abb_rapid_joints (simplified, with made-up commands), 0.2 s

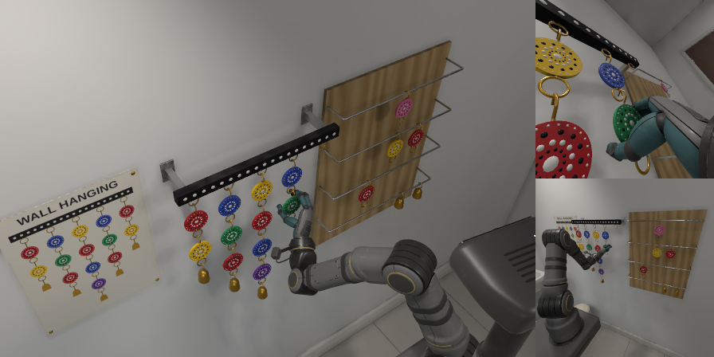R joints -28 24 -3 116 51 -87 25, 575 79 1166, 100 -1 -1, 0 -78 63, 35, tips 13 14 104, 18 64 105, 3 61 105. Torso joints 565. Base. Camera -203 653 2167, 60 -40 -69, -55 -84 1
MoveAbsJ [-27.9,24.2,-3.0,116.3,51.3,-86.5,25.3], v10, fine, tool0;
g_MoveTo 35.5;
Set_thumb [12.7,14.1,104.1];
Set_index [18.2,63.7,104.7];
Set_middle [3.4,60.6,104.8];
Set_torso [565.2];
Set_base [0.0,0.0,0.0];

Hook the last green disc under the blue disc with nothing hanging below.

MoveAbsJ [-27.5,26.5,-3.2,114.3,50.9,-86.2,25.8], v50, fine, tool0;
g_MoveTo 20.4;
Set_thumb [12.9,17.1,104.1];
Set_index [18.1,61.3,104.6];
Set_middle [3.4,60.4,104.8];
Set_base [0.1,0.0,0.0];
